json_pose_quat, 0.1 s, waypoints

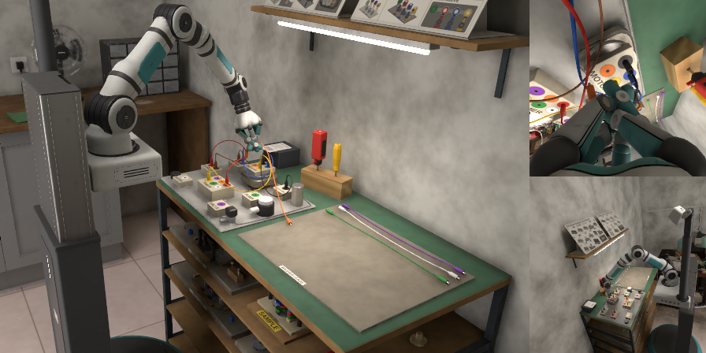R 635 148 144, 15 -37 -92, 20 -89 40, 23, tips 0 8 140, -28 0 128, 6 -27 133, 21 -8 135, 11 18 136. Base. Camera -353 -1459 817, 50 78 -38, 85 -53 2
{"arm": {"position": [0.635, 0.148, 0.144], "rotation": [0.198, 0.972, 0.116, 0.053], "gripper": 0.023, "thumb": [0.000, 0.008, 0.140], "index": [-0.028, 0.000, 0.128], "middle": [0.006, -0.027, 0.133], "ring": [0.021, -0.008, 0.135], "little": [0.011, 0.018, 0.136]}, "base": [0.000, 0.000, 0.000]}

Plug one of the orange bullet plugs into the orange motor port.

{"arm": {"position": [0.635, 0.146, 0.153], "rotation": [0.197, 0.972, 0.116, 0.052], "gripper": 0.065, "thumb": [0.000, 0.030, 0.119], "index": [-0.040, 0.013, 0.108], "middle": [-0.026, -0.037, 0.103], "ring": [0.027, -0.037, 0.103], "little": [0.046, 0.006, 0.102]}}
